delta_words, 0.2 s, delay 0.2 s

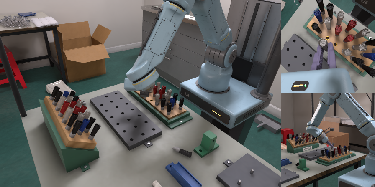R 39 420 698, 12 70 70, 99 -5 -13, 13. Base. Camera 1307, 2 53 85, 100 -3 0

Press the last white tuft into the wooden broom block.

R right 6 down 4 away 24 tipaway 16 cw 2 tipright 1 close 13 B500500500
